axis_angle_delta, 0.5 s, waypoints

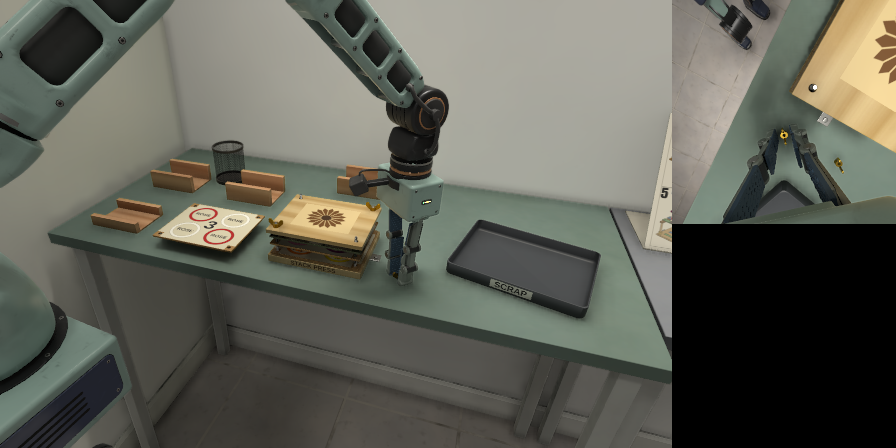R 506 -288 21, 0 0 -100, 63 77 0, 23. Base. Camera -114 -443 478, 79 35 -51, 41 -91 1

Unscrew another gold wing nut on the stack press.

position: 0.8 0.9 8.5; rotation: -0.01 -0.02 -1.00 7.8
base: 0.0 0.0 0.0
